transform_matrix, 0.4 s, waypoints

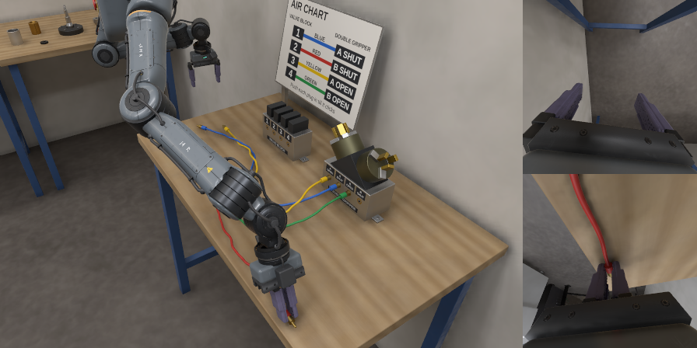R 115 -901 17, 5 -44 -90, 99 11 0, 13. L 257 190 41, 0 0 -100, -100 -1 0, 94. Base. Camera -114 -1340 747, 30 74 -61, 93 -38 -1
right matrix: -0.102 0.993 0.051 0.115 0.890 0.114 -0.442 -0.901 -0.445 0.000 -0.895 0.017; gripper: 0.013
left matrix: 0.013 -1.000 0.001 0.257 -1.000 -0.014 -0.002 0.190 0.002 -0.001 -1.000 0.041; gripper: 0.094
base: 0.000 0.000 0.000

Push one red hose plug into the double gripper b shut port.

right matrix: -0.101 0.993 0.053 0.117 0.889 0.114 -0.443 -0.901 -0.446 0.002 -0.895 0.016; gripper: 0.000
left matrix: 0.013 -1.000 0.002 0.258 -1.000 -0.013 -0.002 0.190 0.002 -0.002 -1.000 0.042
